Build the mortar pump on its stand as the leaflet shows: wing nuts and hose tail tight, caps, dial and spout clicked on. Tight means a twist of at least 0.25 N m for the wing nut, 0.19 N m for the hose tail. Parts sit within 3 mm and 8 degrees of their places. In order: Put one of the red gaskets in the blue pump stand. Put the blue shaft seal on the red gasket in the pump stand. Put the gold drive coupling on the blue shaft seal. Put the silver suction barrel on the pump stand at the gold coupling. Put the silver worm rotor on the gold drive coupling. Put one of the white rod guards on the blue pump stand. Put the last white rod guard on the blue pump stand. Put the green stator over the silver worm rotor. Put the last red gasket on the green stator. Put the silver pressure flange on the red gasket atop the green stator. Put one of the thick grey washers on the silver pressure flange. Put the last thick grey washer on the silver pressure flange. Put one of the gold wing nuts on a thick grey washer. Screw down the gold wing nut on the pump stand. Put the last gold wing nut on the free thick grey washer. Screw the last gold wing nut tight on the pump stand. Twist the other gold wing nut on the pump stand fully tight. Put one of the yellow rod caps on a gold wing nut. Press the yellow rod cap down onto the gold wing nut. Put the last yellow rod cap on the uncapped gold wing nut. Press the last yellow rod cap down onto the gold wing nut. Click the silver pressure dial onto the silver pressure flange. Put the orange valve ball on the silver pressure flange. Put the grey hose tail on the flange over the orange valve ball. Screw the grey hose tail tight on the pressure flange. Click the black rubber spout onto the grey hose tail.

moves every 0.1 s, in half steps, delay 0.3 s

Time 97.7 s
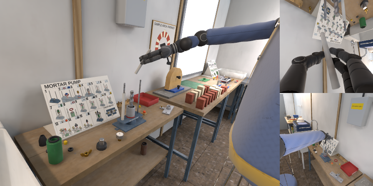C519 R507528490411546499497491400004t500486676i515517678m485508675e690466478

R495494497487490467500
R497506498491494476500
R498514496
R499512497
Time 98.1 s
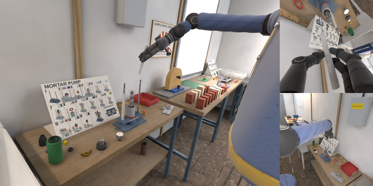C519 R507526491427567484501478403004t500486676i515517678m485508675e677462485

hold
hold
hold
R497518501
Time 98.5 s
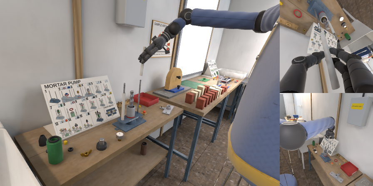C519 R507529491435573479501473404004t500486676i515517678m485508675e670460488

R497536505
R500530504
R501508498500500500500
R502496497
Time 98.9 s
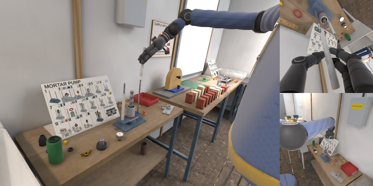C519 R506530491435573480501474404004t500486676i515517678m485508675e669460488

hold
hold
hold
hold
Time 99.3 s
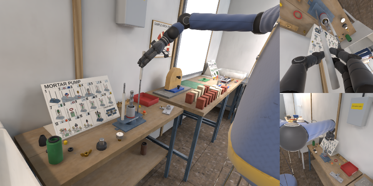C519 R506534492435573479501473404004t500486676i515517678m485508675e669461489

hold
R502500497t500506498m500498499
R502502497
R499504497
R499506497
